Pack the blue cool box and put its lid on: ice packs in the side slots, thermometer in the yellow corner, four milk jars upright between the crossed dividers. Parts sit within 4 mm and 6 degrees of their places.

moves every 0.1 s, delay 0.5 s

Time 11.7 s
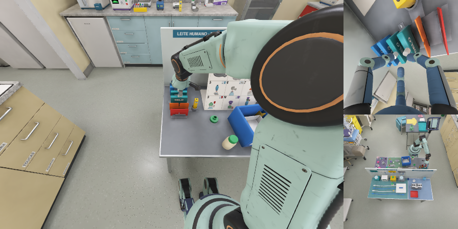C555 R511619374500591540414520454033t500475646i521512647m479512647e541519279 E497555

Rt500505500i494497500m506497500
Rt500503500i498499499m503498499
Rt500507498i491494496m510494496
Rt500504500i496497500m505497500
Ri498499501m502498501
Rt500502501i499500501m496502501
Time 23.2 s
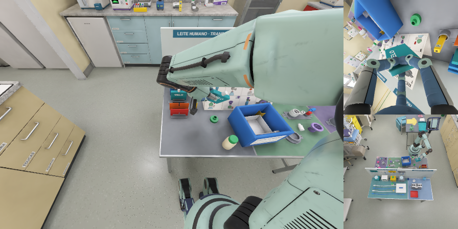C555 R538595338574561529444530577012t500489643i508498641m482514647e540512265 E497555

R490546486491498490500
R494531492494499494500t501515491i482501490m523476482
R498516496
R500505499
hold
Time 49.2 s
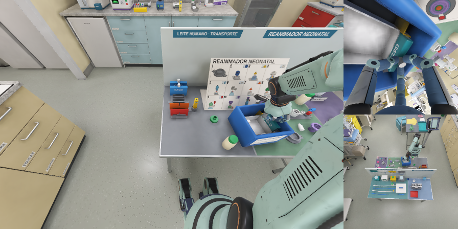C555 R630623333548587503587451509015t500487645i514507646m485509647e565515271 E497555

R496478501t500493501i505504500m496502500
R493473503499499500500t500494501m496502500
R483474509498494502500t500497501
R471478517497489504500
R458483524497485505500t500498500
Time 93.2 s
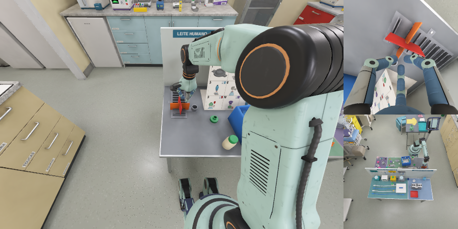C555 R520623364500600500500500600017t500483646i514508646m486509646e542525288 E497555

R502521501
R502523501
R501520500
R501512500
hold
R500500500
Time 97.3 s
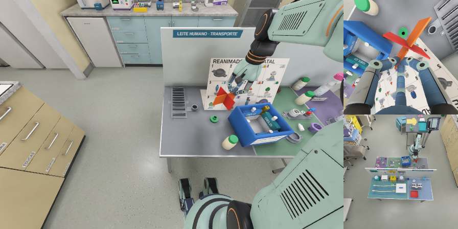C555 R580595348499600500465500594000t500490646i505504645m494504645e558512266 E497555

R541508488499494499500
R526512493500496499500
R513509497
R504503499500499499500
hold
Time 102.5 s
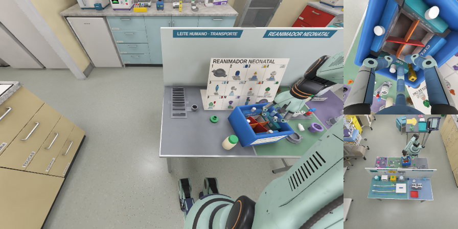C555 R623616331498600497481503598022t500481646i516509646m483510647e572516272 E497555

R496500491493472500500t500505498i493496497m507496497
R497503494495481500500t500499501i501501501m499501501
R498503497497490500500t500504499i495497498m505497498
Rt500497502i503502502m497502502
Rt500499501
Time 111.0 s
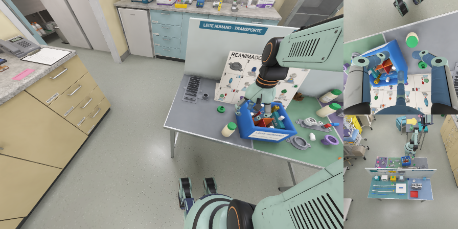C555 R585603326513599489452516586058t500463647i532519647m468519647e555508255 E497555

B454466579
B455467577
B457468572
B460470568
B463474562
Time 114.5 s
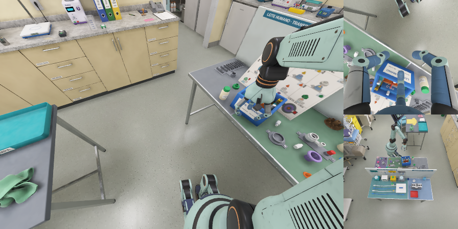C555 R585603326512599489452515586058t500463647i532519647m468519647e555508255 E497555

B441462505
B440461505
B438460505
B437460505
B438460504
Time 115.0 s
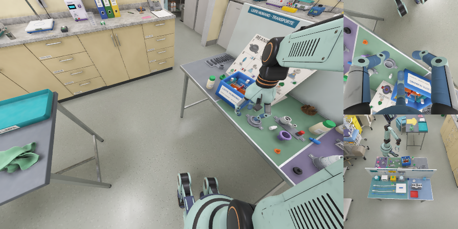C555 R585603326512599489452515586058t500463647i532519647m468519647e555508255 E497555

B438459504
B439460505
B438460505
B441462505
B441462505
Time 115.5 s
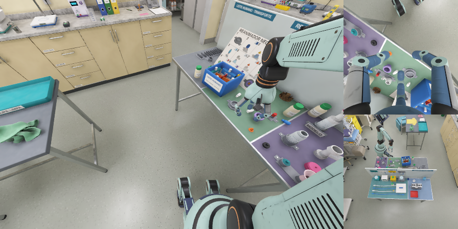C555 R585603326512599489452515586058t500463647i532519647m468519647e555508255 E497555

B443464504
B445465504
B447465504
B449467504
B452469504
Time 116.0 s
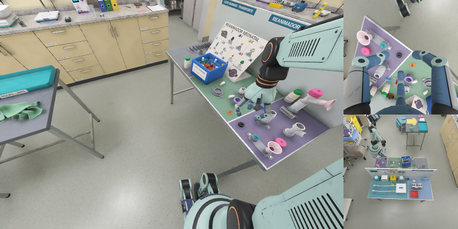C555 R585603326512599489452515586058t500463647i532519647m468519647e555508255 E497555

B454470504
B458473503
B461475503
B465477503
B468479503
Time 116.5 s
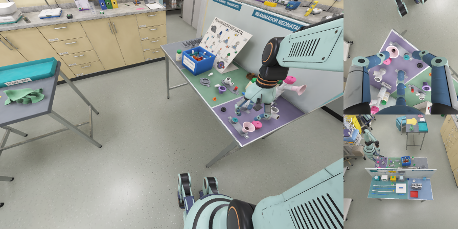C555 R585603326512599489452515586058t500463647i532519647m468519647e555508255 E497555

B472482502
B476485501
B480488501
B485490502
B489492501
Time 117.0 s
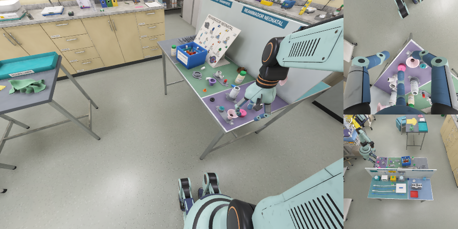C555 R585603326512599489452515586058t500463647i532519647m468519647e555508255 E497555

B493495500
hold
hold
hold
hold
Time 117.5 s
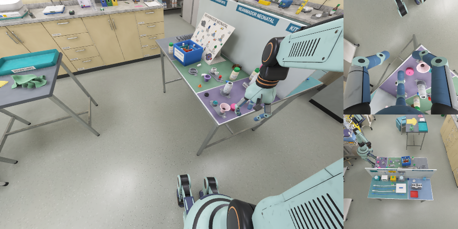C555 R585603326512599489452515586058t500463647i532519647m468519647e555508255 E497555

hold
hold
hold
hold
B502497500
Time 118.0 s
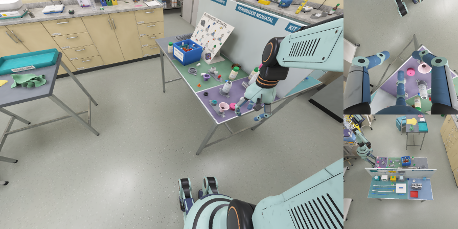C555 R585603326512599489452515586058t500463647i532519647m468519647e555508254 E497555

B504493500
B506488500
B507485500
B509481499
B511478499
B513475499
B514472500
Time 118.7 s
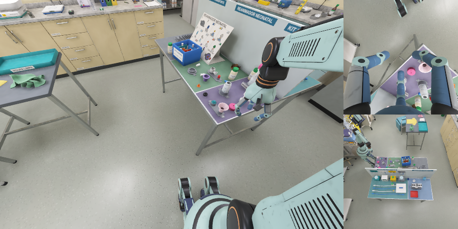C555 R585603326512599489452515586058t500463647i532519647m468519647e554508254 E497555

B515469500
B516467499
B518465499
B519463499
B519462499
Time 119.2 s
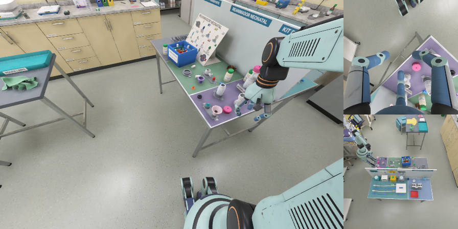C555 R585603326512599489452515586058t500463647i532519647m468519647e555508255 E497555

B519462499
B519462499
B519461499
B519462499
B518463500
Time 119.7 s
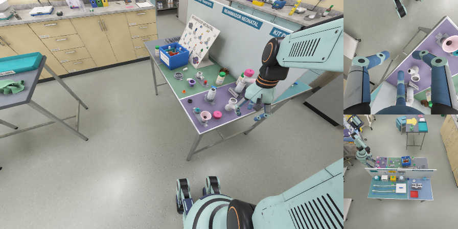C555 R585603326512599489452515586058t500463647i532519647m468519647e555508254 E497555

B518464500
B517466499
B516468499
B514471499
B513474500
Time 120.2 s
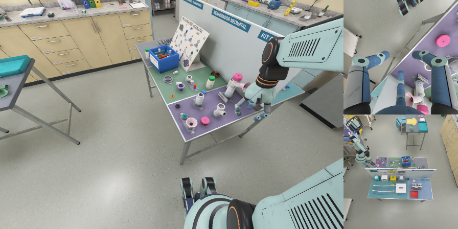C555 R585603326512599489452515586058t500463647i532519647m468519647e555508255 E497555

B512476500
B510480499
B508483499
B506487500
B505491500
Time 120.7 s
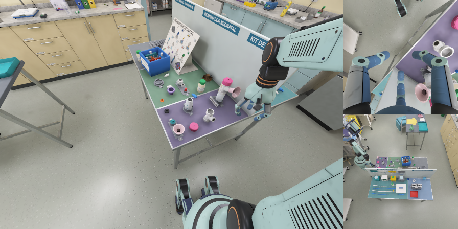C555 R585603326512599489452515586058t500463647i532519647m468519647e555508255 E497555

B503495500
hold
hold
R497490508502506499500
R495480520503512498500
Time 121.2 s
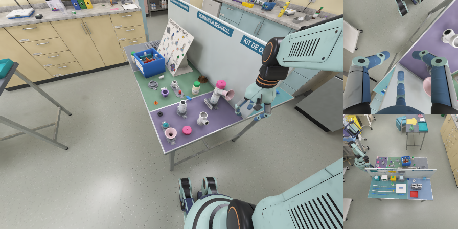C555 R585603326512599489452515586058t500463647i532519647m468519647e555508255 E497555

R492469531505519497500
R490463538506524497500
R488466546507528496500
R487474554509531496500
R485486559510532497500
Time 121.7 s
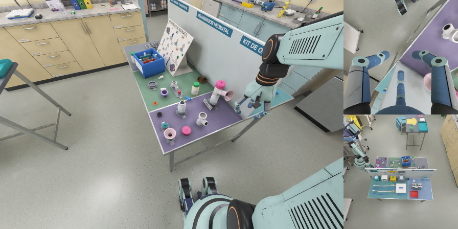C555 R584599330513599491460514590058t500463647i532519647m468519647e555508256 E497555

R484496561510533497500
R484502562510533497500
R485506563511533498500
R485510561512533499500
R485515559512532499500
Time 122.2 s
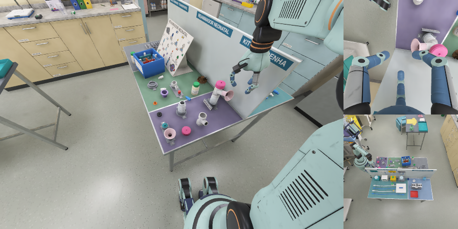C555 R577584356516599497512502599058t500463647i532519647m468519647e556514271 E497555

R488525554511530499500
R494535545510527500500
R505542530508522500500
R515545516507517500500
R518537506505510500500
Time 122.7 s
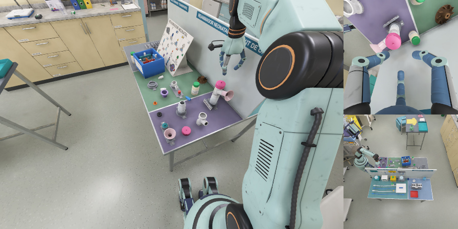C555 R568587388520598504567484573058t500463647i532519647m468519647e555534299 E497555

R515526501503505500500
R508514500
R502505501501501500500
hold
R500500500
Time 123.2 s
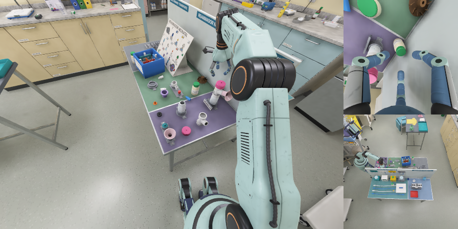C555 R571608402522597509588476541058t500463647i532519647m468519647e556547310 E497555

R501501499
R507511499
R512521499
R514528498500499500500
R513529498
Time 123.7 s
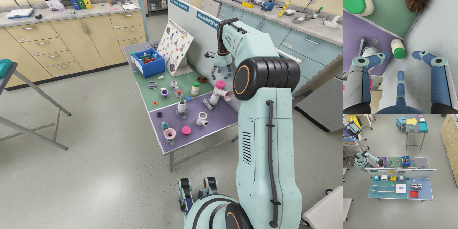C555 R573611402522597510589476539058t500463647i532519647m468519647e557547309 E497555

R507526498
R502521499
R501513500
hold
hold
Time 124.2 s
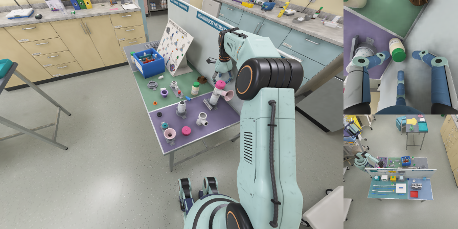C555 R579622402522597510589476539058t500463647i532519647m468519647e559547310 E497555

Rt500507500i494497500m505497500
Rt500513500i489494500m511494500
Rt500512500i489494500m511494500
Rt500504499i495497499m505498499
Rt500506497i491495496m509495496
Rt500512494i485491492m516491492
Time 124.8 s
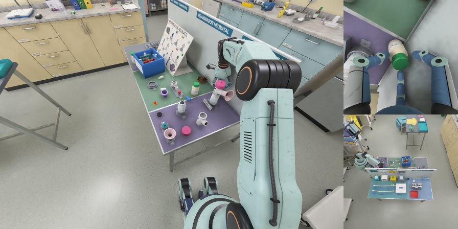C555 R580628401522597510589476539057t500464647i532519647m468518647e559548310 E497555

Rt500514494i483490491m518490491
Rt500514494i482490491m518490491
Rt500514494
Rt500512495i485492493m515491493
Rt500509496i489494495m512493494
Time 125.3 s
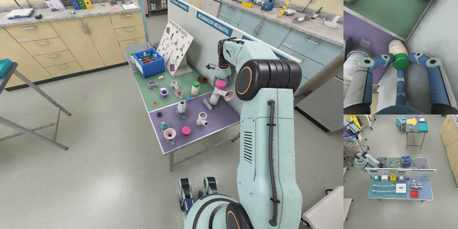C555 R580628401522597510589476540035t500475646i522513646m478513646e559548310 E497555

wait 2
R500488500
R499477500
R498470499
R496468500t500510496i487494494
R487466500t500512495i485492493m515492493
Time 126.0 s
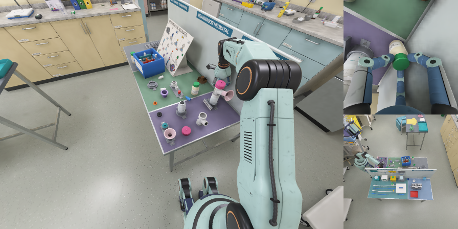C555 R580628401522597510589476540034t500475646i522512646m478512646e559548310 E497555

R477468500t500514494i483491492m517490492
R472470499t500515494i482491491m518490491
R475473499
R483471499499499500500t500514494
R491467498499497500500
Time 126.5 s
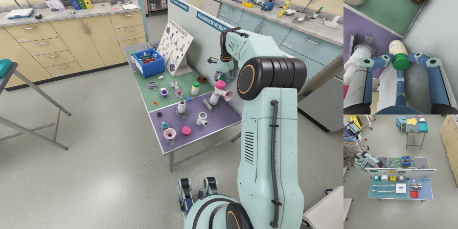C555 R578615402522597510589476540034t500475646i522512645m478512645e558545308 E497555

R494456497500495500500
R491445494500493501500
R482448489500491501500
R472460485499490500500
R461476478499488500500
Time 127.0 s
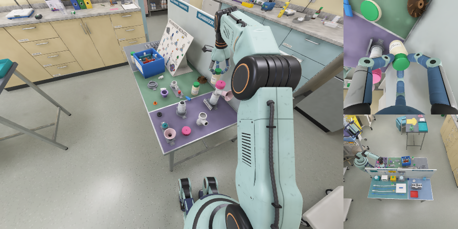C555 R567599401522597510588476541034t500476646i521512645m478512645e554545308 E497555

R453492474499487500500
R449501470500486500500
R449505472500486500500
R458505476500489501500
R471504483500492501500
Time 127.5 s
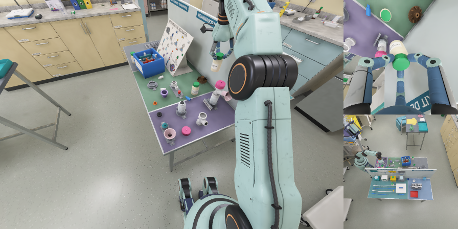C555 R556574396520597513581476554034t500476646i521512645m478512645e549539303 E497555

R484502491
Ri483490492
R499499500
hold
R500499500500499500500
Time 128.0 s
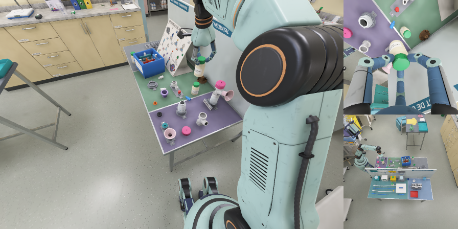C555 R532576382516597517566476571034t500476646i521512645m478512645e543524286 E497555

B500501500
B499504500
B497507500
B495511500
B493515500
